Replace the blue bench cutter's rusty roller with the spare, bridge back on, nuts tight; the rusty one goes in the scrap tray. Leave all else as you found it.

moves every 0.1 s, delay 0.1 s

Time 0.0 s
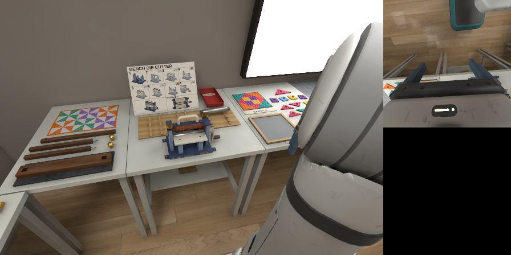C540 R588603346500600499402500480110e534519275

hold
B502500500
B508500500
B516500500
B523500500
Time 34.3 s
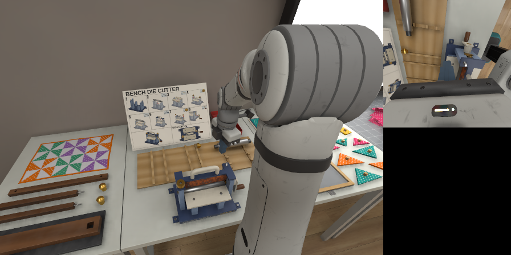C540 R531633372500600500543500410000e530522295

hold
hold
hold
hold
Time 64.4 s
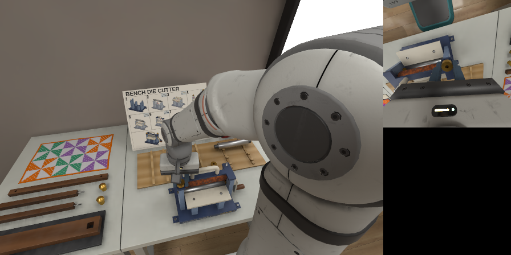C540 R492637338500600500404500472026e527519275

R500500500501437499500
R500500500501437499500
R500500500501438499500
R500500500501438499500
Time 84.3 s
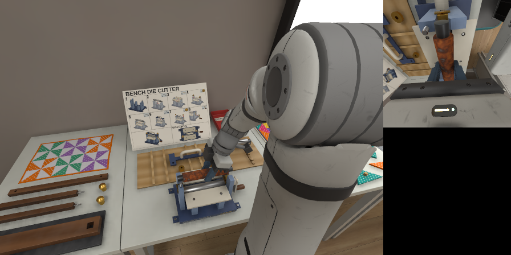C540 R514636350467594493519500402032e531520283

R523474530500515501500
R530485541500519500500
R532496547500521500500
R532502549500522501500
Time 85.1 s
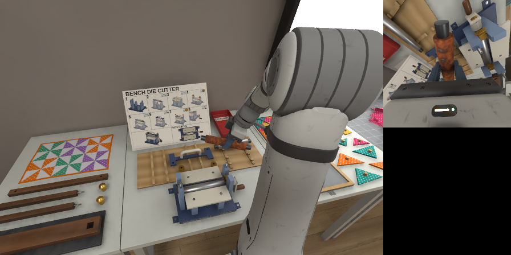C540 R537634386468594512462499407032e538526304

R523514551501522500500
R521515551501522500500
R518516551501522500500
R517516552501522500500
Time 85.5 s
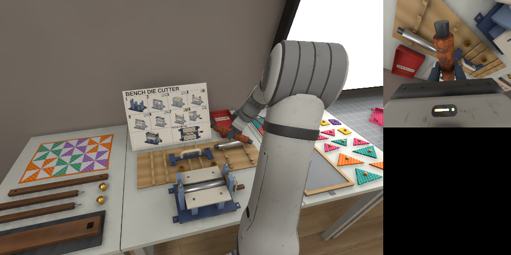C540 R545641404473594520438499421032e542531316

R515516552501522500500
R514516552501522501500
R512517552501522501500
R510517552501522500500
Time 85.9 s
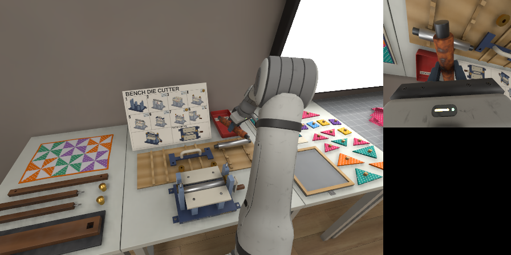C540 R552651429482594528414499449032e545546335

R508516549502521500500
R506513544502520500500
R504508532501515500500
R501503521501509500500
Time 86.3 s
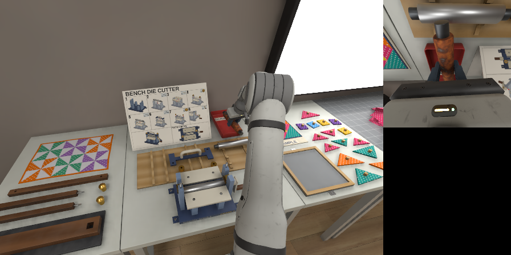C540 R556658446491594532403500474032e545558347

R500499510502504500500
hold
hold
hold
hold
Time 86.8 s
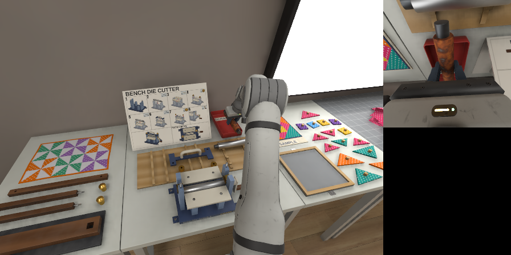C540 R556659449492594533403500478032e545560349

R498496506
R496497515
R492502528
R490507536
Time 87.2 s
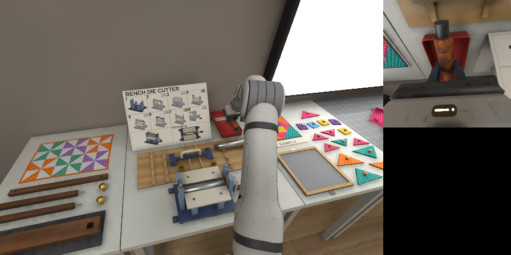C540 R554660456492594533403500478032e544566353

R490512533
R494515523502501500500
R498515510
R499513502
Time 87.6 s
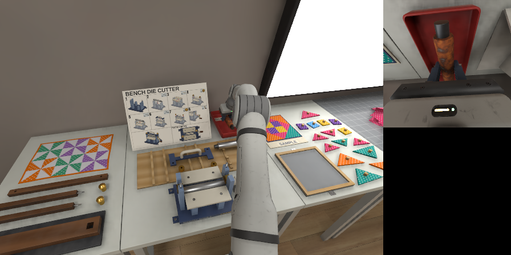C540 R551667466493594534402500478032e543578359

R500512499
R500512499
R500511499
R500508499
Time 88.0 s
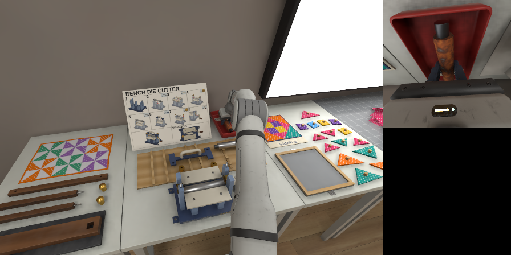C540 R551675466493594534402500478032e543583361

R500503498
R500503498
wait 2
R500496499
hold
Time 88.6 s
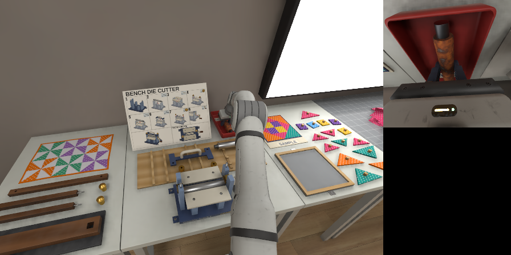C540 R551675467492594534402500478032e543584362

hold
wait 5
R500499499500500500511
hold
hold
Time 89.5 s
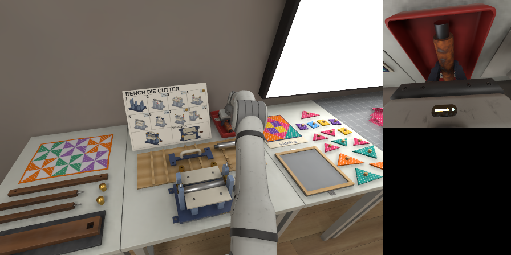C540 R551675467493594534402500478032e543584362

hold
hold
hold
R500499499
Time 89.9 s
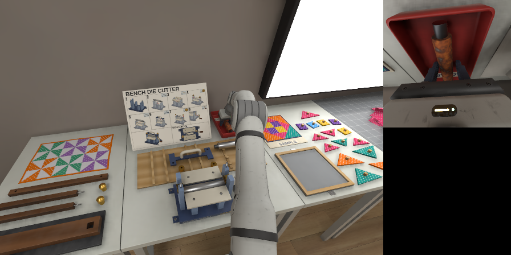C540 R551675467493594534402500478043e543584362

R500496499
R500491500
R500483500
R500475498500499500510
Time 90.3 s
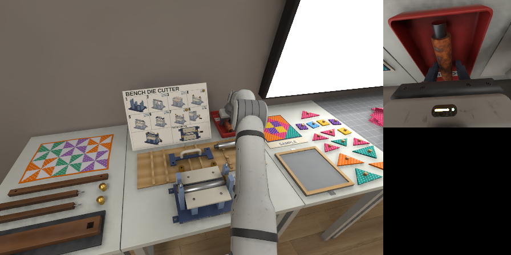C540 R551673467493594534402500478043e543583362

R500470493499495500500
R501469485498489500500
R501471475495478498500
R502475465493468496500
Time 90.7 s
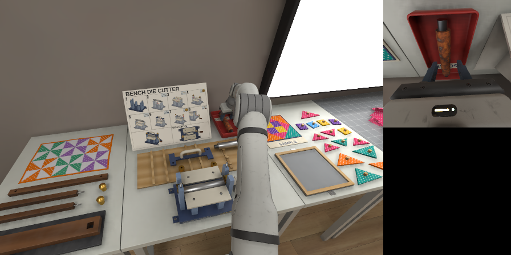C540 R551662464490594532404500471052e543575358

R502479460492461495500
R503483457492457493500
R504486456493455492500
R504488456494455491500
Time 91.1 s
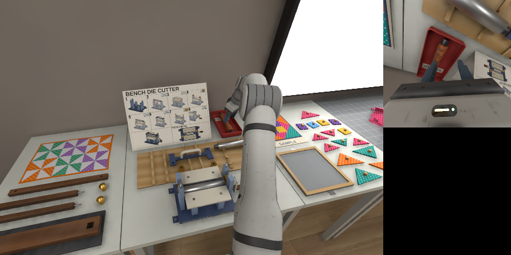C540 R552652446485598513438501421053e545563351

R506489456495456490500
R506492457497457489500
R505499459499462491500
R504507465499470493500
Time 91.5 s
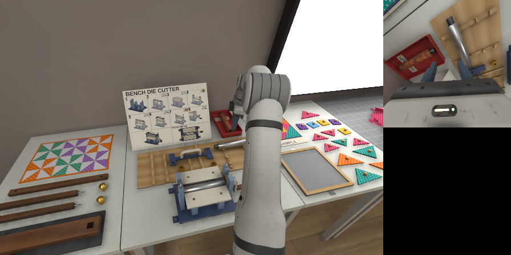C540 R554648430493600502489501401053e543554344

R503515477499482495500
R501520490500491497500
R500520497
R500515499
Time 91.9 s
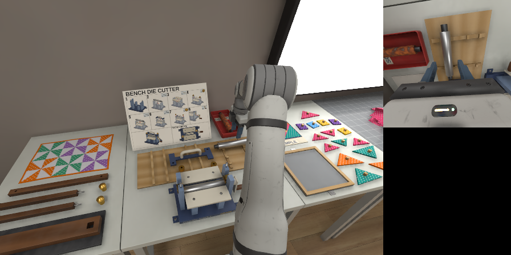C540 R555654420500600500520500402053e542549340

R500508499
hold
hold
R501501501500500500493
R501509501
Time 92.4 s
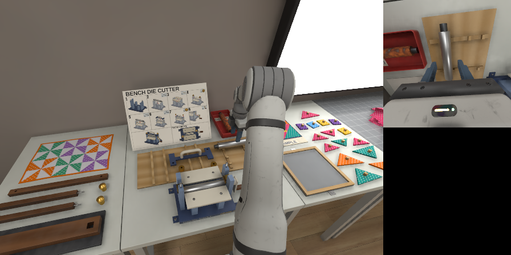C540 R555658419500600500520500402053e542551341

R500518500
R500526499500499500500
R500528500
R500525500
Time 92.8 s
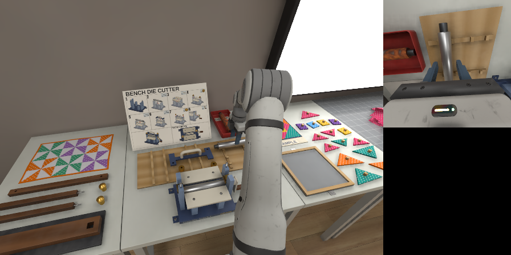C540 R555666419500600500521500402046e542555345

R500519500
R500510500
hold
hold
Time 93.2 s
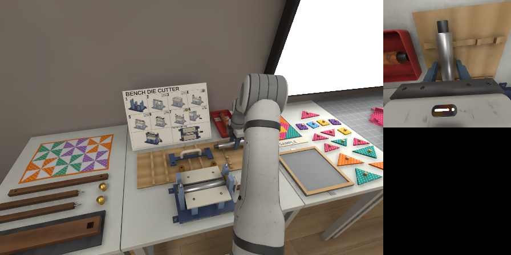C540 R555673420500600500521500402046e543557347

R500499499500500500460
R500499499500500500460
R500499500500500500460
R500500500500500500464
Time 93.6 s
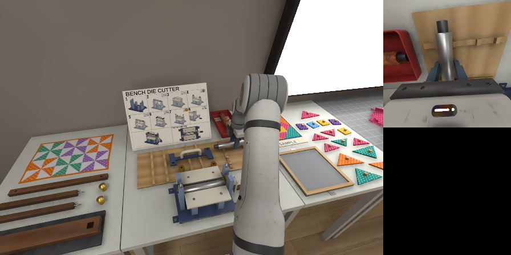C540 R555672419500600500521500402032e543557347

hold
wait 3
R500492500
R499483499
R497469495
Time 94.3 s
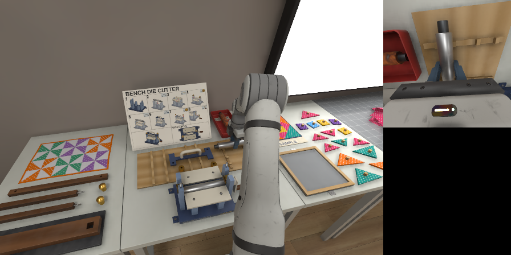C540 R555671419500600500521500402031e542556345

R493459488
R487453477
R481455467
R477461460
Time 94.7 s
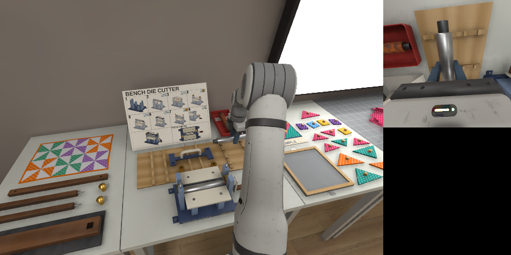C540 R551657412500600500521500402031e540548338

R475466457
R475470456
R474471455
R474473454
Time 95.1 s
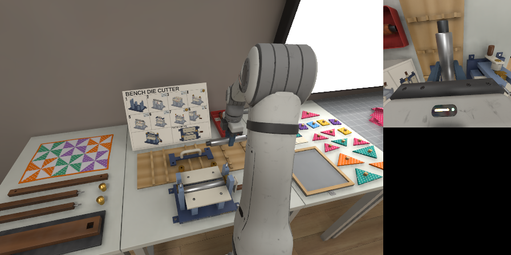C540 R540643393501600500521500402031e533531316

R473474454
R473476453
R473477453500500501500
R472479452
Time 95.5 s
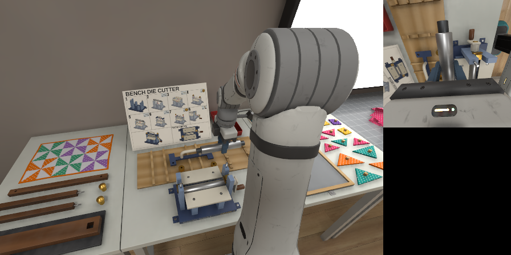C540 R529634373500600500521500402031e530523296

R472481452
R472488453
R474495456
R481507467
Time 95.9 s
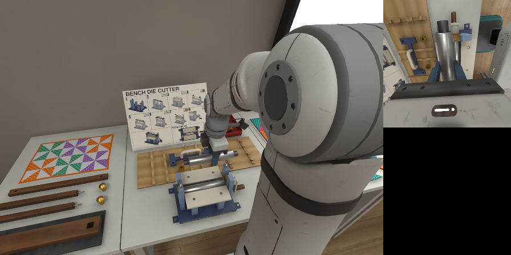C540 R519630356500600501521501402031e529520282

R489516480
R495518492
R498513498
R499505500
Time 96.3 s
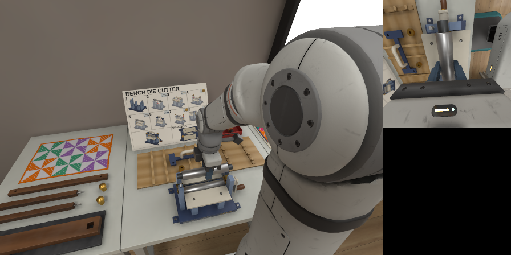C540 R514638349500600500521500402031e528519279

hold
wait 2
R500498499
R500499499
R500500500499499501500
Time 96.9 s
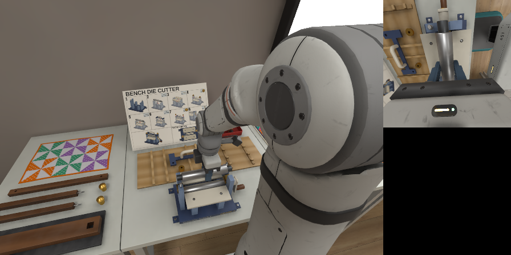C540 R514639349500600500521500402031e528519280

R500501500
R501503500500500500500
R501503499
R500502499
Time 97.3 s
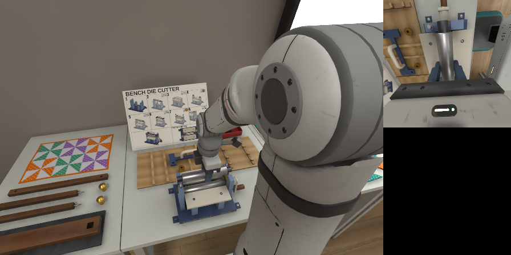C540 R514641349500600500521500402031e528520282

R499502500
R500502500
R500502500
R500502500
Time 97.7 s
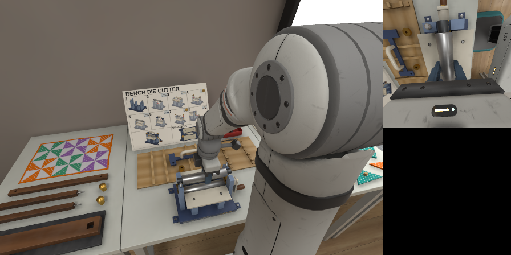C540 R514643349500600500521500402031e527520283

R500502499
R500503499
R500503500
R500503500
